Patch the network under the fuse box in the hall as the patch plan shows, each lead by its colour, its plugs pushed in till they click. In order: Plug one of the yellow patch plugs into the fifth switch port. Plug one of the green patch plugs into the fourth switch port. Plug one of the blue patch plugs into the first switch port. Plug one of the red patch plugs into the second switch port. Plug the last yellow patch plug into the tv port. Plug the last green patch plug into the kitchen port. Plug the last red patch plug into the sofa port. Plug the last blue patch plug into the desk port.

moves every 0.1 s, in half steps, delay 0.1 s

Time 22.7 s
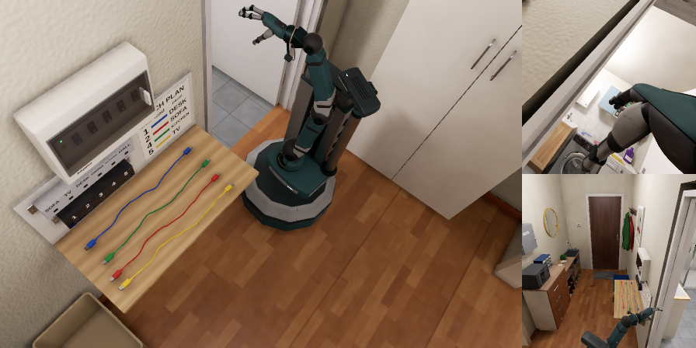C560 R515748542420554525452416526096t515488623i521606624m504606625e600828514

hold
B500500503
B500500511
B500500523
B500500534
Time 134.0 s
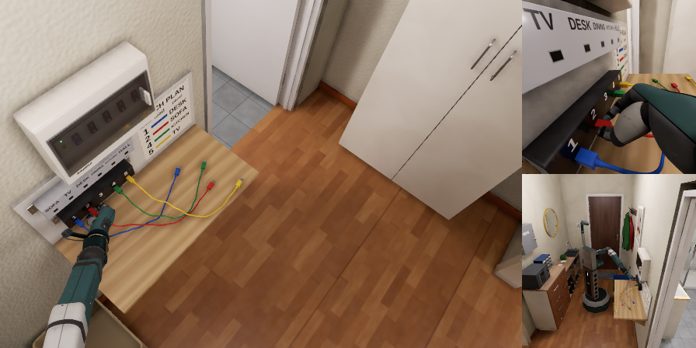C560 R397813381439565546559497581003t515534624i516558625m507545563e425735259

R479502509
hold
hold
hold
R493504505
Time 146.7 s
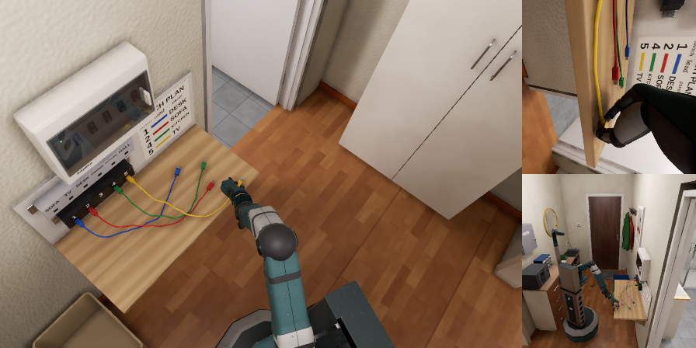C560 R515838428536567565413500548005t515531624i516558626m506543571e537728333

R500494500t501507499i501493498m500500497
R500460500t501511497i501489496m500500497
R500424500t501512497i501488496m500500497
R500408498t501513497i502487496
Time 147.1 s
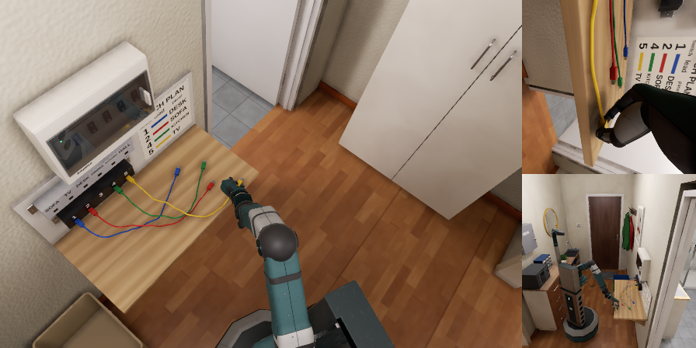C560 R515837428536567565413500548005t515531624i516558626m506544567e538726332

R500408498m500501498
R500410500m500501498
R502408502
R500408502
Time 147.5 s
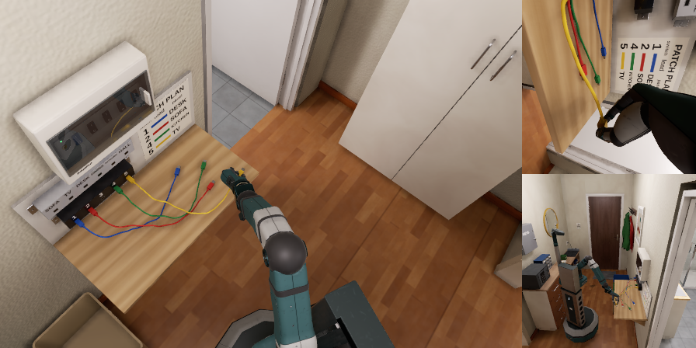C560 R515814428536567565412500548005t515532624i516557626m506545564e541715322

R498408500
R494408501498500502500
R492408501496502503500
R488408502494502503500
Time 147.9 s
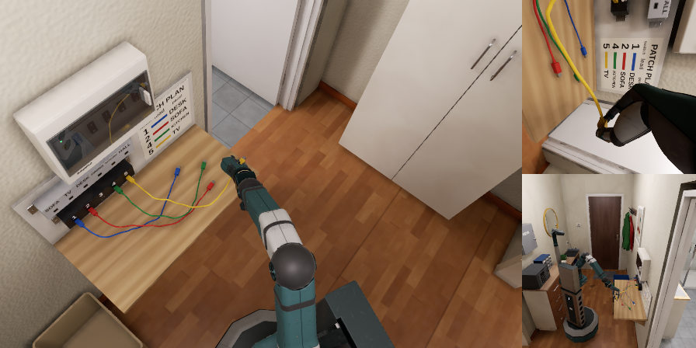C560 R514794428536567565412500548005t515532625i516557626m506545563e543707312

R486416500492502503500
R492446501
R498484500
hold
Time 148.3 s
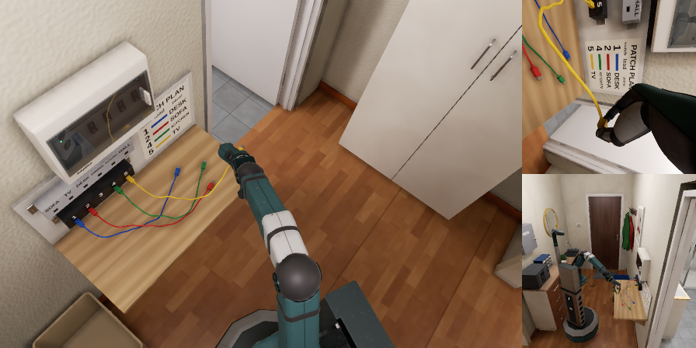C560 R512777428535571561413500549005t515532624i516557626m506545563e545703306

hold
hold
R500500500
hold
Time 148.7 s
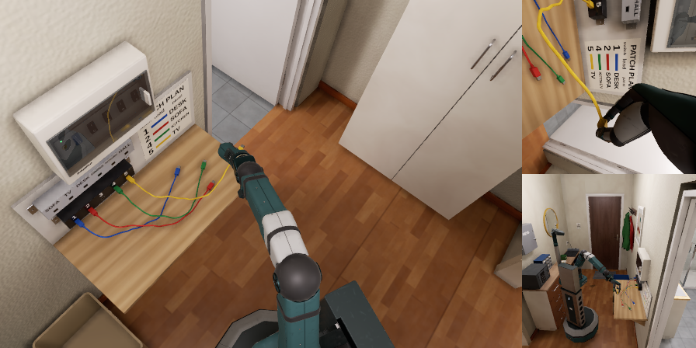C560 R512777428535571561413500549005t515532624i516557626m506545563e545703306

B506500509
B518500525
R493498497 B530501538
B540501546
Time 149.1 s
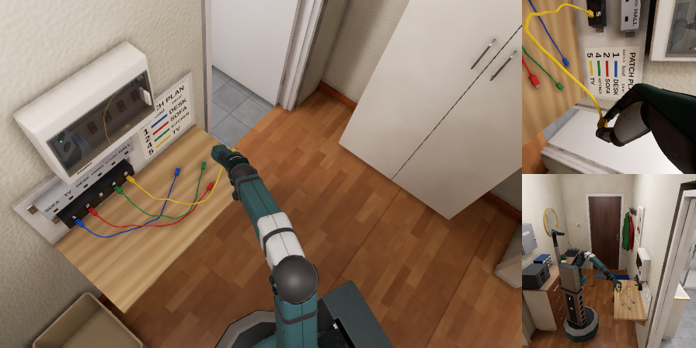C560 R507777426533571562412500547005t515532624i516557626m506545563e540703304

R500500498 B545501553
R500500498 B545502556
Rt503513496m500500499 B540501553
B532501541
